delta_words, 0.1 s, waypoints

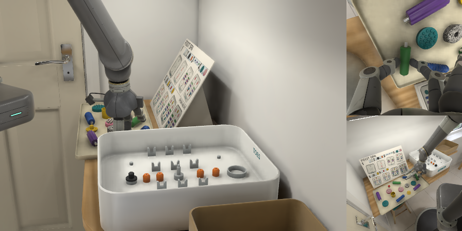R -147 506 1183, 2 99 17, 15 -17 97, 21, tips 0 -22 176, 30 125 157, 0 23 178, -30 122 160. Base. Camera 539, 0 34 94, 100 0 0

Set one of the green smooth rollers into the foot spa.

R up 6 tipaway 0 close 16t500508497i500491507m500486495r500494505 B500500500
